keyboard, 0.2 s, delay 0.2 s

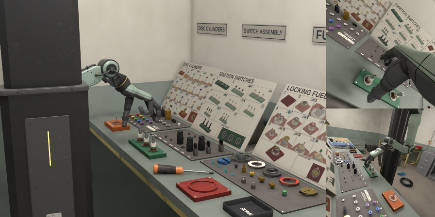R -95 423 1665, 5 100 2, 91 -5 42, 115, tips 19 -13 148, 31 125 149, 9 125 150, -13 49 80. Base. Camera 1347, 0 22 98, 100 1 0

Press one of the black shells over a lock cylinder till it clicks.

> d22 s7 q3 x26 thumb 0 7 0 index 0 -7 0 middle 0 -6 0
